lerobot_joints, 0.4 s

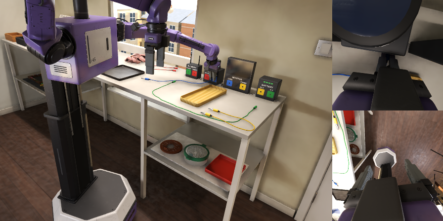R joints 152 29 44 106 -14 -89 74, 446 -141 294, 0 0 -100, 0 -100 0, 94. L joints 86 60 78 59 -81 -81 97, 584 590 50, 12 34 -93, 93 -36 -1, 13. Torso joints 806. Base. Camera 738 -931 537, -26 86 -45, 95 32 5
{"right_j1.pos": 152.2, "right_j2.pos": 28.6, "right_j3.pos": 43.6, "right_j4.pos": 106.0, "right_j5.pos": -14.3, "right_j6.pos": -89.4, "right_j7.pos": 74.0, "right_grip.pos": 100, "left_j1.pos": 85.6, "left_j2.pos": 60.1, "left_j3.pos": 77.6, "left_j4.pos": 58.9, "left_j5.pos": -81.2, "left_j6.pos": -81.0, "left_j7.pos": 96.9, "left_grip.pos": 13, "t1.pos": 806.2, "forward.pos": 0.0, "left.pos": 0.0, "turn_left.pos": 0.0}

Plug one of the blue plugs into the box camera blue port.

{"right_j1.pos": 151.8, "right_j2.pos": 28.0, "right_j3.pos": 43.8, "right_j4.pos": 105.5, "right_j5.pos": -14.1, "right_j6.pos": -89.4, "right_j7.pos": 74.1, "right_grip.pos": 100, "left_j1.pos": 85.6, "left_j2.pos": 60.5, "left_j3.pos": 77.3, "left_j4.pos": 59.3, "left_j5.pos": -82.6, "left_j6.pos": -79.6, "left_j7.pos": 97.0, "left_grip.pos": 0, "t1.pos": 806.3, "forward.pos": 0.3, "left.pos": 0.0, "turn_left.pos": 0.0}
